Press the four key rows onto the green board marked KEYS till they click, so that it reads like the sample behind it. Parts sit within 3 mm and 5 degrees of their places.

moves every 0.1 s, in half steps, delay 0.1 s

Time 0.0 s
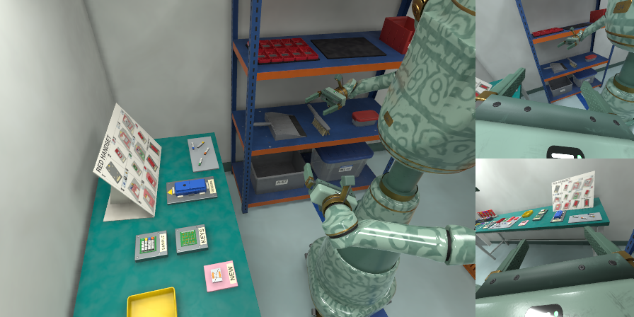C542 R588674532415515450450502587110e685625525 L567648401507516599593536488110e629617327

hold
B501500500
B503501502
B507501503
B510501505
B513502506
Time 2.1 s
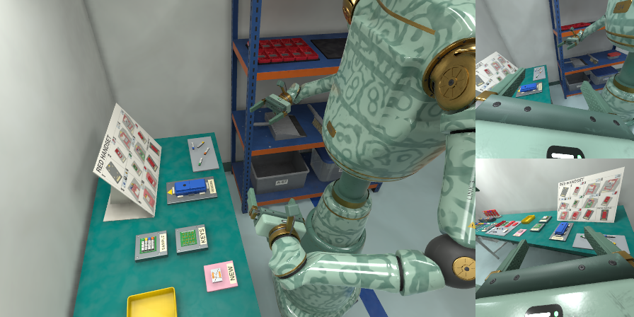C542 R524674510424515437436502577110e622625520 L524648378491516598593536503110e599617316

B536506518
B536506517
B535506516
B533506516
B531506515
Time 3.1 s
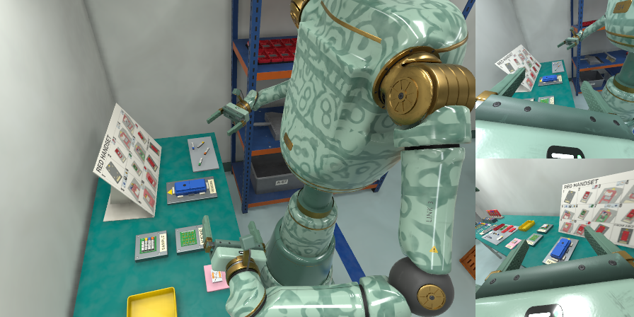C542 R481674489432515428428502569110e577625510 L497648358479516597592536514110e578617305

B515503507
B512502506
B509501505
B506501503
hold
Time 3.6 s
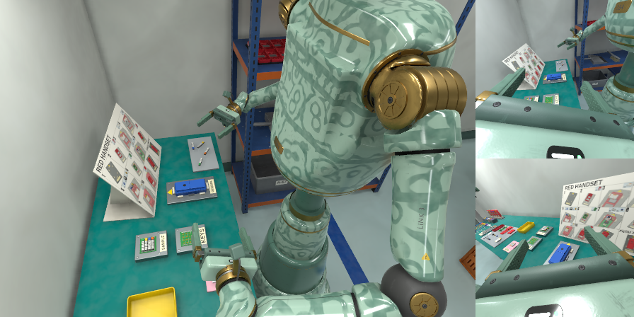C542 R473674484434515427426502567110e567625507 L492648353477516596592536516110e574617302

hold
hold
hold
hold
hold
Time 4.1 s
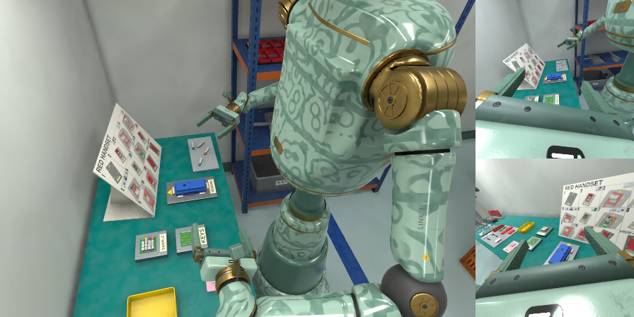C542 R473674484434515427426502567110e567625507 L492648353477516596592536516110e573617301

hold
hold
R500498503496506496500
R499498507491512489500
R498498511487518482500
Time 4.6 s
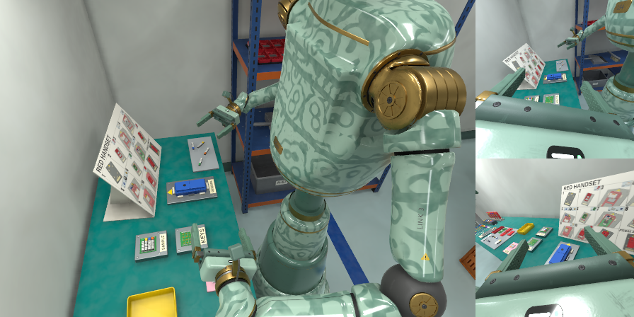C542 R473674484432515428428505569110e567625507 L492648353477516596592536516110e573617301

R498500511481524479500
R496500513478528477500
R498498514475528474500
R498500514472528474500
R496500516474528475500
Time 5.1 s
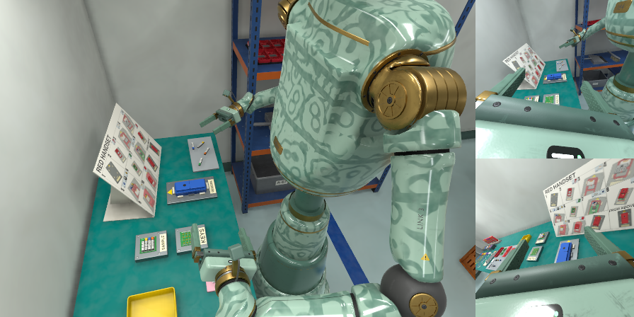C542 R472674488421519442450534580110e573624502 L492648353477516596592536516110e573617301

R498500514474528475500
R498500514472528477500
R496500513471528475500
R498500511471528475500
R498498511471528478500
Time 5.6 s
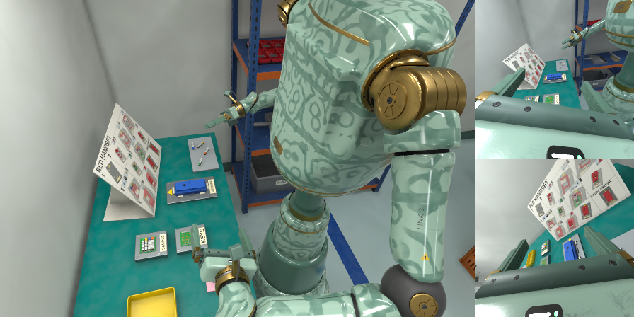C542 R471674491413526458482563576110e579623499 L492648353477515596592536516110e573617301

R499500513471528478500
R498500514471528478500
R496500513468528478500
R498500511470528480500
R496500513471530478500
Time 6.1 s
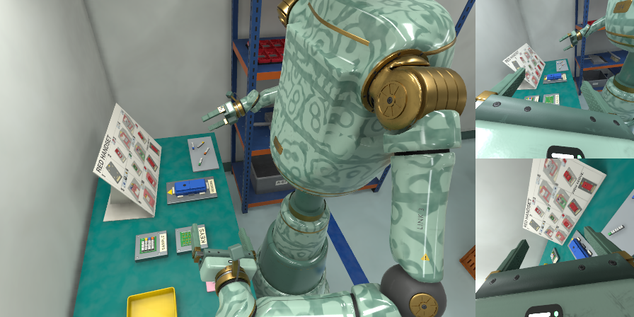C542 R470674495410536474519583552110e582619504 L492648353477516596592536516110e573617301

R498498514471530478500
R496498513470530480500
R496498513471530481500
R498500514471530481500
R498500514471532481500
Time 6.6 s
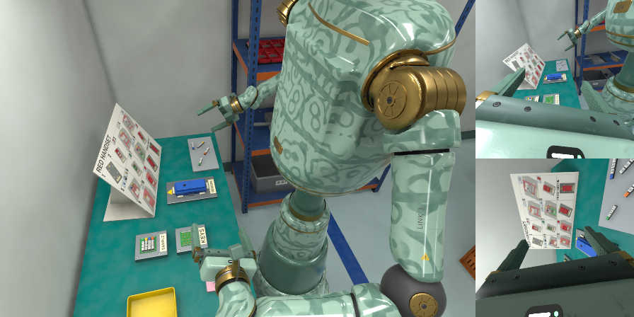C542 R469674498413547486544587522110e578610520 L492648353477516596592536516110e573617301

R498500511473532480500
R499500513474532481500
R498500514474532481500
R496498513474534481500
R498498511474534481500
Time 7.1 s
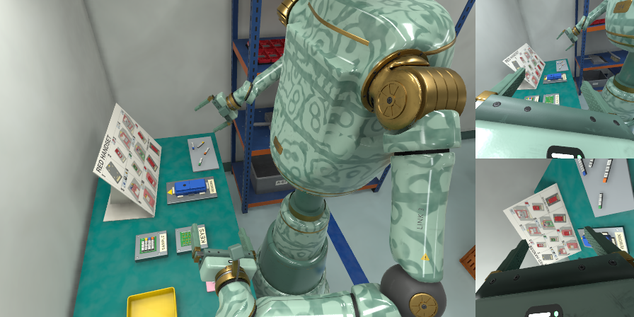C542 R469674502421561498560578484110e569604530 L492648353477516596592536516110e573617301

R499500513475534482500
R498498514475534482500
R498498514475536482500
R499498513475536482500
R499498513475536482500
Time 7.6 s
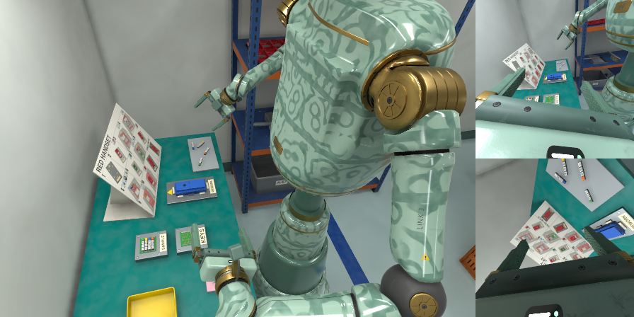C542 R468674506435576506560556443110e564604532 L492648353477516596592536516110e573617301

R498498514478536482500
R498498514478538482500
R498496514481538482500
R500496514481538482500e475508501
R500498514481538482500e473506502
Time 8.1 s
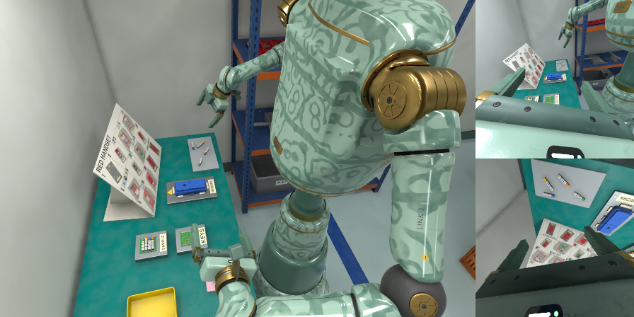C542 R468673509450586510545535418110e560606532 L492648353477516596592536516110e573617301

R498496514481538482500e472508498
R498496514482538481500
R499496516484538479500
R500496514484538479500
R499494513485538481500
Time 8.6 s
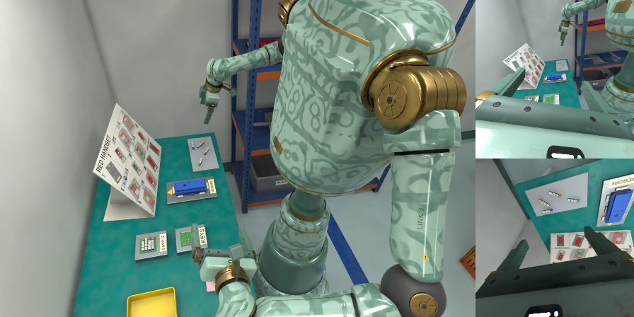C542 R468673513471595509516514402110e552608532 L492648353477516596592536516110e573617302

R498494514485538481500
R498494514487538479500
R499494513489536479500
R500494511490530482500
R499494510492526485500
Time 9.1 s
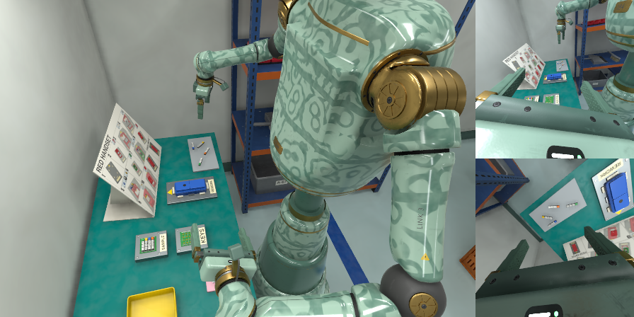C542 R467671517492600503482502402110e542607533 L492648353477516596592536516110e573617302

R500494508494520489500
R500496506496512493500
R500498503498506496500
hold
hold
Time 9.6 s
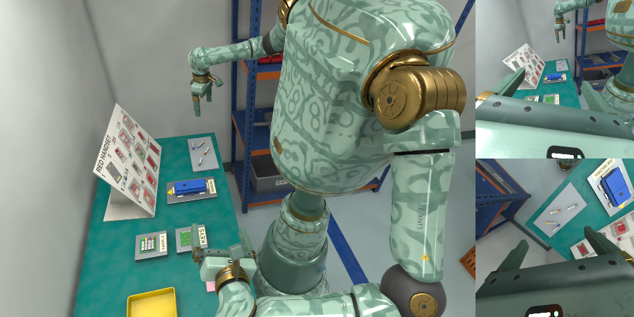C542 R467670518500600500469500405110e537605534 L492648353477516596592536516110e573617301

hold
R501502499 L500502500
R500510500e496496510 L500508500e498506496
R500520500e491494519 L500520500e500516492
R500530500e489500520 L500530500e500526492
R500540500e489510517 L501540501e498534496
